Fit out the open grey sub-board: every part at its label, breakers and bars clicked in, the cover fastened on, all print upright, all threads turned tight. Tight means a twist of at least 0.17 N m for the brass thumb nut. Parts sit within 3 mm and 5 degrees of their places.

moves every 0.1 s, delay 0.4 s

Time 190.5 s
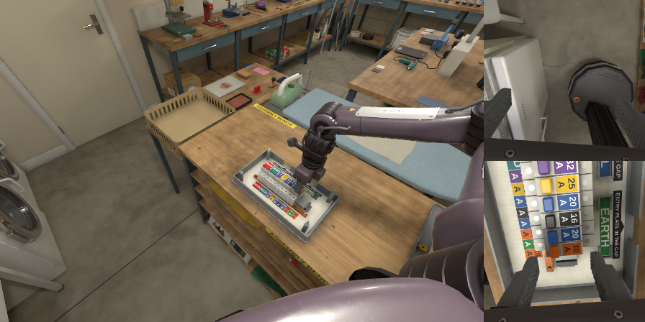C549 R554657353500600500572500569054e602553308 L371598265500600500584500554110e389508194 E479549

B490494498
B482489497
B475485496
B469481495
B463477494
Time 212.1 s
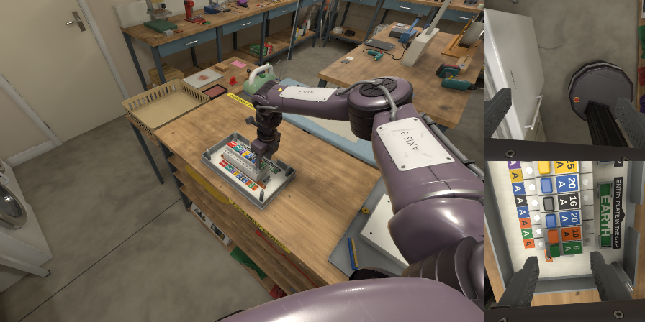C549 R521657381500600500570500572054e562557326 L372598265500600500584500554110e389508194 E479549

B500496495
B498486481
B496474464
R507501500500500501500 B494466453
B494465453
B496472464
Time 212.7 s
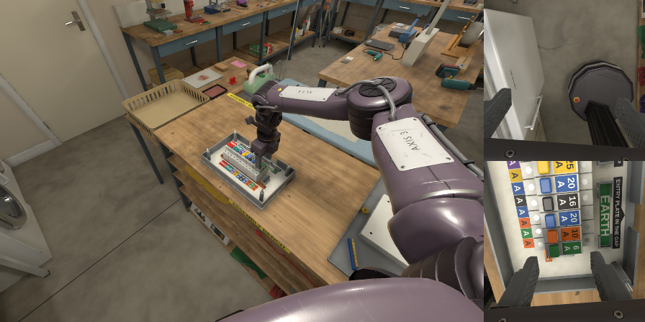C549 R522657381500600499570500572054e562557326 L372599265500600500584500554110e390508194 E479549

R497497497 B498486482
hold
hold
hold
R504501500
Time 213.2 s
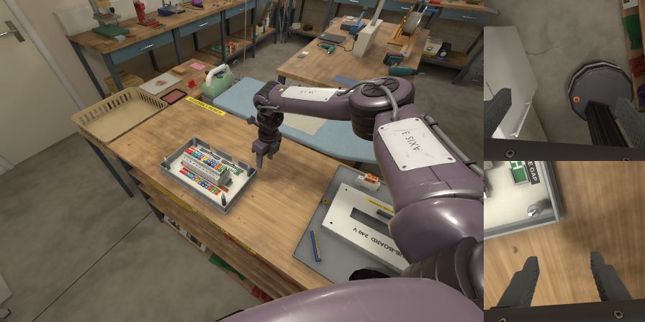C549 R521658381499600499570501572054e559557325 L371597264499600499584501554110e386508192 E479549

hold
hold
hold
hold
hold
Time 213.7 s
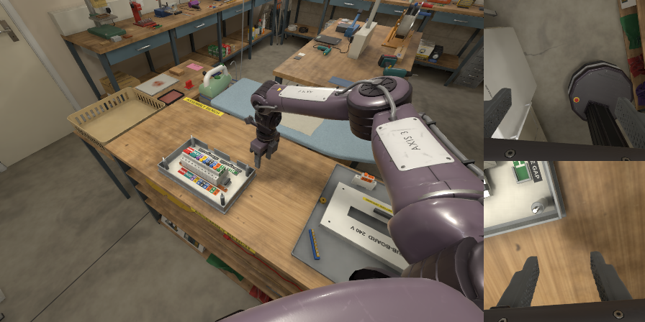C549 R523656382501600500570500572054e565557327 L372599265501600500584499554110e392508195 E479549

R510489497500508500508
R527481497500516500500
R547483496500519500500
R561490495500519500500
R565495495500518500500
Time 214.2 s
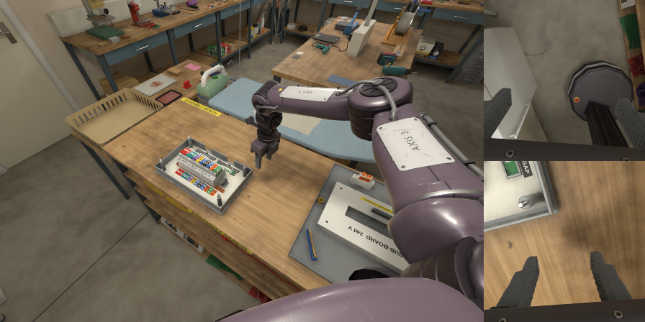C549 R522657381500600499571500571054e564557326 L372598265500600500584500554110e389508193 E479549

R564498494500518500500
R563499494500518500500
R563500494500518500500
R564500494500519500500
R564499494500519500500
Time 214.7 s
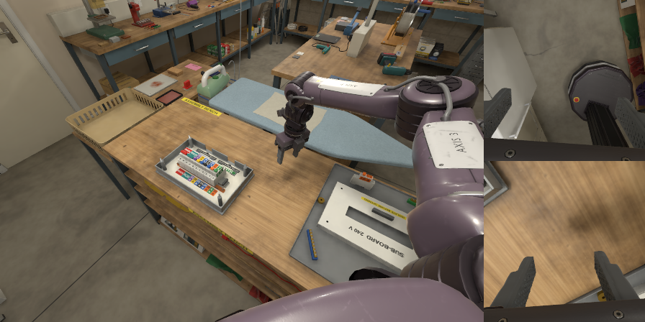C549 R547650379500600500589500545062e582554320 L372598265500600500584500554110e389508193 E479549

R564499494500518500500
R564499494500518500500
R563500494500518499500e507500494
R560502494500518499500
R552505496500519499500
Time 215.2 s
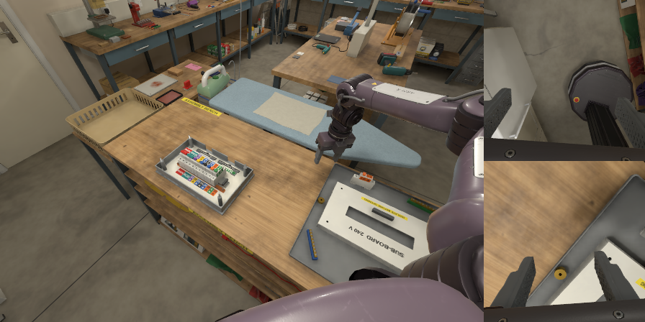C549 R582650377500600500599500510062e599555309 L371598265500600500584500554110e389508194 E479549

R541509496500519500500
R526511497501518500500
R514511497501517499500
R505506498500510499500
hold
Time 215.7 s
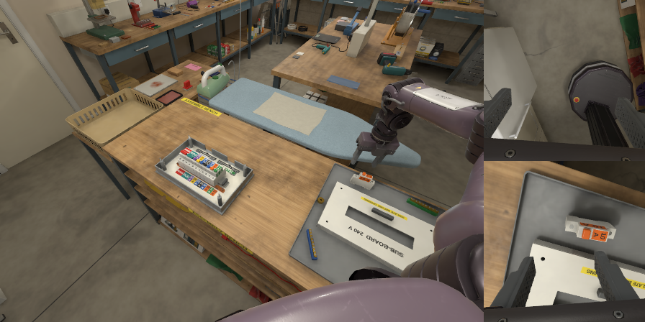C549 R616652374500600499597500475062e603557306 L371598265500600500584500554110e388508194 E479549

hold
R499499498
hold
hold
R499499498
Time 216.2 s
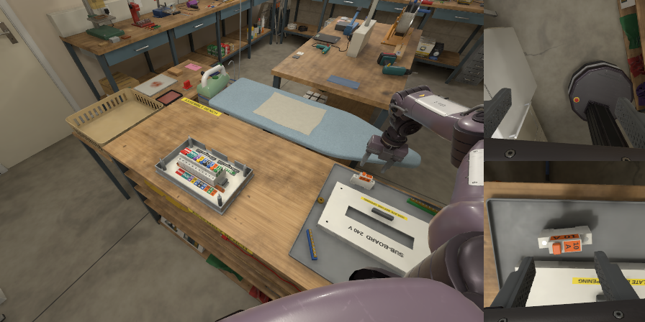C549 R624657373500600500588500453062e601561307 L371598265500600500584500554110e388508194 E479549

R498498498
hold
hold
hold
R499513496
R499528494
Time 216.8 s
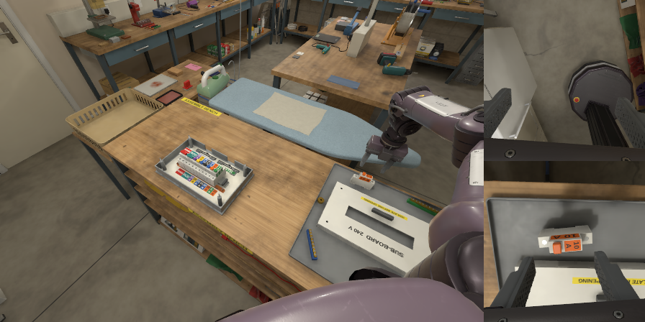C549 R623656373500600500588500453062e601560307 L371598265500600500584500554110e388508194 E479549

R499531495
R499527497
R499520498
R499512498501500500500
R500505498
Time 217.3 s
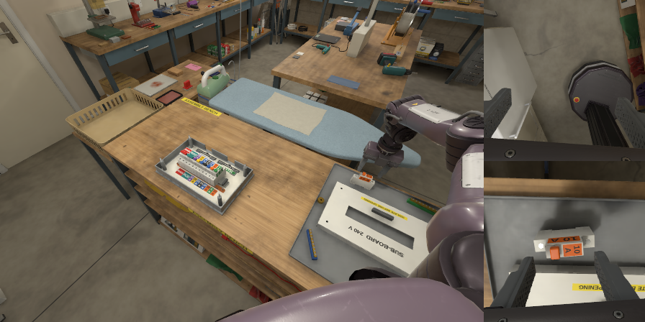C549 R623665372500600499588500453062e600563308 L371598265500600500584500554110e389508194 E479549

hold
hold
R499498499500500500460
R499499499500500500460
R499499498500500500460
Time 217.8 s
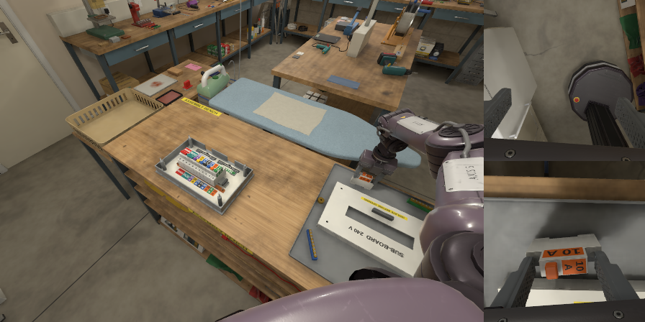C549 R623673372500600500588500453062e597569309 L371598265500600500584500554110e389508194 E479549

R500499498500500500460
R500498498500500500460
R499498498500500500490
R499498498500500500490
R499498498500500500490
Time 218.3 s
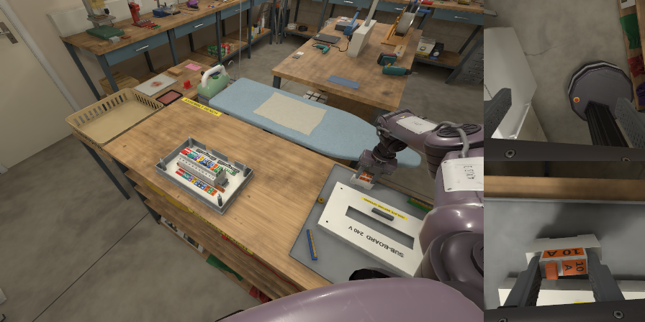C549 R623673372500600500588500453044e597569309 L371598265500600500584500554110e389508194 E479549

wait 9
R499480499
R499461499
R496447498500496500500
R489442497500490500500
R474448497500486500500
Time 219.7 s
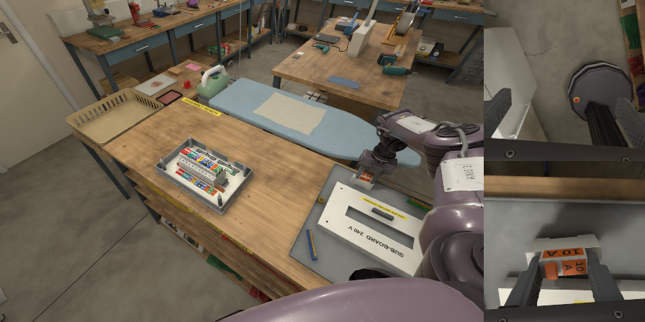C549 R623672372500600499588500453044e596569309 L371598265500600500584500554110e389508194 E479549

R459459498500484500500
R446474500500484500500
R439486500500484500500e495492505 Le499500504
R436494499499483500500
R436497499500483501500
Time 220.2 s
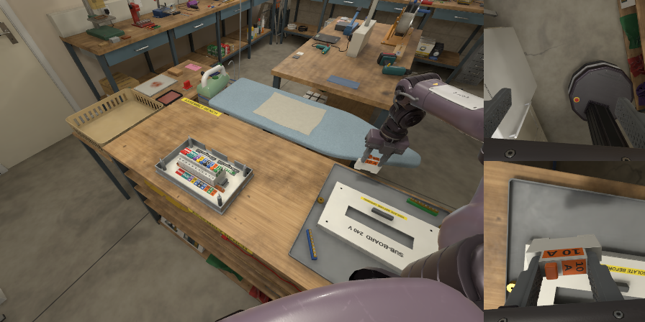C549 R615645372500600500595500468044e606556302 L371598265500600500584500554110e388508194 E479549

R435499498500484501500e482494517
R437499498500484500500e478491520
R437498499500484500500e474494522
R436499499500484501500e470497523
R436500499500484501500e465490523
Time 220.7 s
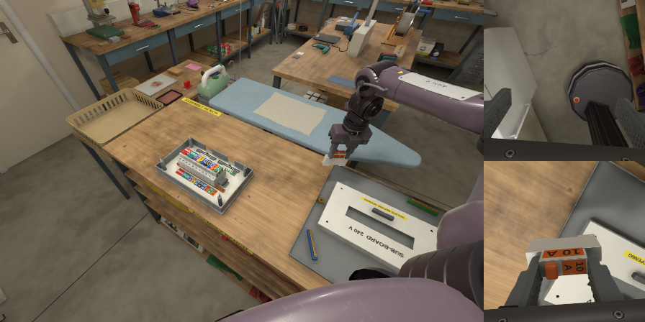C549 R582640372500600500600500499044e605552304 L371598265500600500584500554110e389508194 E479549

R437499499500483500500
R438498499500483500500
R437499498500484500500
R437499498500484501500
R437499499500483501500
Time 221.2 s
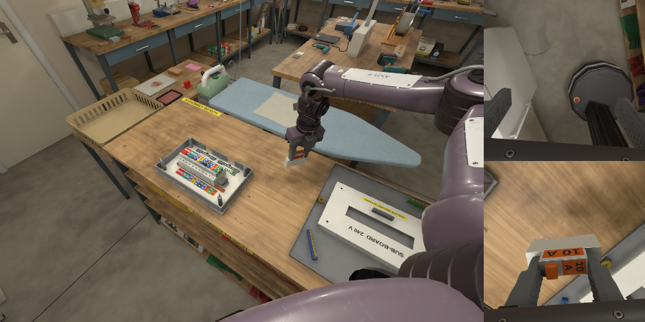C549 R546640373500600500595500531044e591547315 L371598265500600500584500554110e389508194 E479549

R439499500501484500500
R439500499501484500500
R441503499500484501500
R447509499500484501500
R463517499501485500500
